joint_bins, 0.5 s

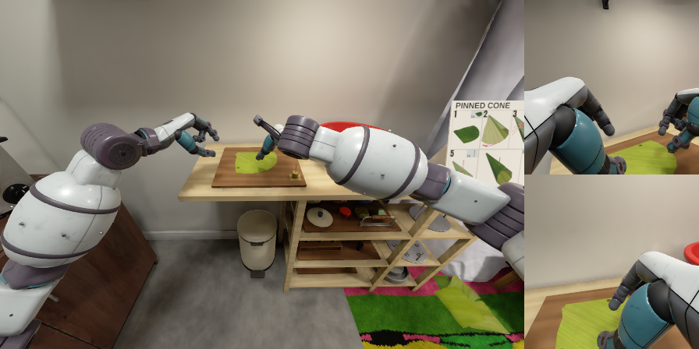R joints 110 39 -71 114 28 -73 107, 841 -4 101, 39 50 -77, 90 -39 20, 21, tips 21 28 153, 23 84 155, 9 54 93. L joints 69 40 -13 121 53 -56 34, 782 160 156, 41 -59 -70, -82 10 -57, 21, tips 22 -27 153, 23 -84 155, 8 -54 93. Torso joints 278. Base. Head 0 36. Camera 266 0 404, 81 0 -58, 0 -100 0

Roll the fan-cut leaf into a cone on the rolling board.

125 127 127 125 124 132 128 31 128 136 127 128 123 127 127 128 128 150 123 97 108 128 132 84 24 128 119 127 129 137 126 128 128 126 128 128 128 128 128 128
